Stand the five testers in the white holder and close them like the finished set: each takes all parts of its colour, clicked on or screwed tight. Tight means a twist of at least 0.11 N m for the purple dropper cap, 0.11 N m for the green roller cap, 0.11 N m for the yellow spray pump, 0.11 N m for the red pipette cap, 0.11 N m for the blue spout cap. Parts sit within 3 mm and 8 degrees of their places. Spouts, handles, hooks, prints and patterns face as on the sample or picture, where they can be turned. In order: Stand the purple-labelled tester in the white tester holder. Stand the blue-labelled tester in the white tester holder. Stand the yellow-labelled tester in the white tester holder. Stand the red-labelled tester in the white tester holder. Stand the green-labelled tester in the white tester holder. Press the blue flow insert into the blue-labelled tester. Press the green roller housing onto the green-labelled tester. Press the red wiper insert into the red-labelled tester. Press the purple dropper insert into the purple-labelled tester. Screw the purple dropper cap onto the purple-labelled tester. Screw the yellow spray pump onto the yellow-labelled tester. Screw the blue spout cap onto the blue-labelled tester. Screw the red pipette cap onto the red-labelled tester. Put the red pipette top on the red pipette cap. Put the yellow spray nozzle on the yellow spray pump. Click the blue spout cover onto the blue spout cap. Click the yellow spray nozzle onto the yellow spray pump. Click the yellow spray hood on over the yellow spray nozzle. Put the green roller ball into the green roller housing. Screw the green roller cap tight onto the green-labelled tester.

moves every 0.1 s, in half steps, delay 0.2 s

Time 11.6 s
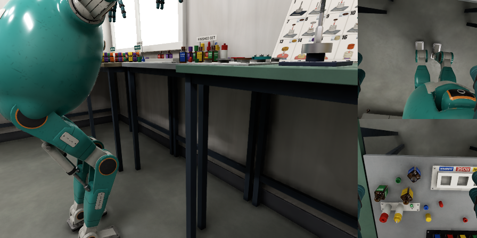C516 R491441511500600500435499576126t500425646i512574647m488574647e498404439 L419446563500600499565500424126t500575645i512426647m488426647e359406606

hold
B504502498
B515507495
B529514490
B541520485
B548523483
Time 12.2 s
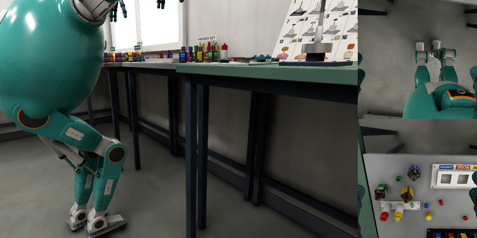C516 R492441513500600501436499577126t500425646i512574647m488574647e498404441 L421446565500600500564500424126t500575645i512426647m488426647e361406609

B550524482
B546522484
B537518487
B524511491
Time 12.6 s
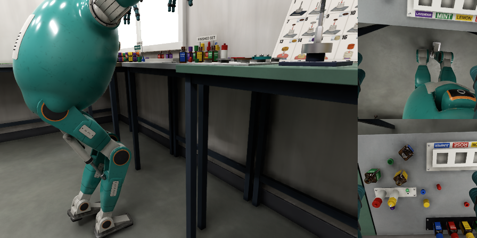C516 R504441530500600500440499580126t500425646i512574647m488574647e505404455 L436446586500600499560500420126t500575645i512426647m488426647e377406629

hold
hold
hold
hold
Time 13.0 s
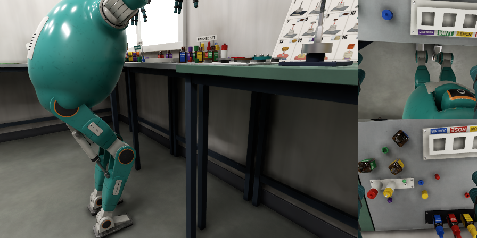C516 R509441536499600500441499581126t500425646i512574647m488574647e510404463 L442447593499600499559499419126t500575645i512426647m488426647e387406641

hold
hold
hold
hold
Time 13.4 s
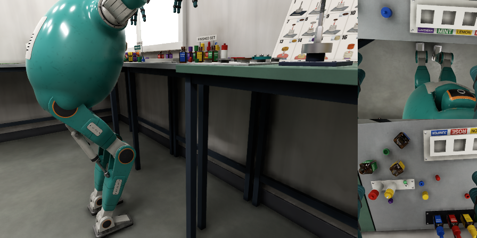C516 R509441535499600500441499581126t500425646i512574647m488574647e510404462 L442446593500600499559500419126t500575645i512426647m488426647e386406640

hold
hold
R500508497500492500500t500508500i500492500m500492500 L509506505t500492500i500508500m500509500
R499516493499484498500t500512500i500488500m500488500 L517514512502500499500t500488500i500512500m500512500
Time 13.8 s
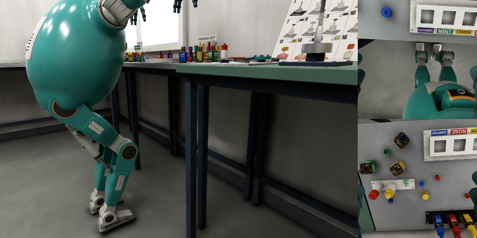C516 R509441535500600500441499581126t500425646i512574647m488574647e510404463 L442446592500600499559500419126t500575645i512426647m488426647e386406640

R498524488499480498500t500511500i500489500m500489500 L529522520t500488500i500512500m500511500
R497532487500480500500t500509499i500490499m500490499 L539526525t500491499i500511499m500511499
R497540484500480500500t500507500i500489500m500489500 L548534530t500493500i500511500m500511500
R498546481500480500500t500506500i500489500m500489500 L555540535t500494500i500511500m500511500
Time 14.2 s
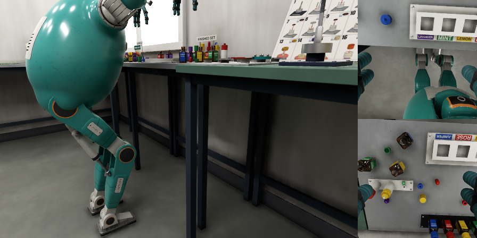C516 R508445533500600500432500573108t500437646i512562647m488562647e510406461 L446450596500600500559500419108t500563646i512438647m488438647e388408641

R495552478500480500500t500506500i500488500m500488500 L560542538t500494500i500512500m500512500e529518504
R495556475500480500500t500507500i500489500m500489500 L562544540500500500500t500493500i500512500m500512500e533518502
R495558475500480500500t500507500i500489500m500489500 L562544540t500493500i500512500m500512500e533520502
R495558475500482500500t500508500i500488500m500488500 L560544538t500492500i500512500m500512500
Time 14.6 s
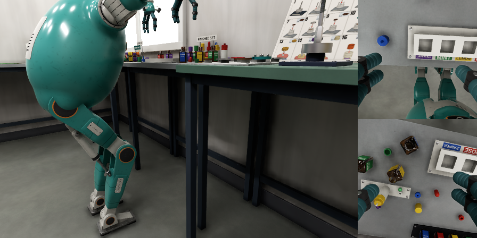C516 R507456529501600500422500562087t500444646i512549647m488549647e512411456 L459459604500600500559500419087t500556646i512451647m488451647e394412642

R495554478500482500500t500508500i500488500m500488500 L560542538t500492500i500512500m500512500
R496548480500480500500t500509500i500489500m500489500 L557542538t500491500i500505500m500505500
R496542483500480500500t500509500i500495500m500495500e496512480 L552538535t500491500i500505500m500505500
R497536484500480500500t500509500i500496500m500496500 L545534530t500491500i500504500m500504500
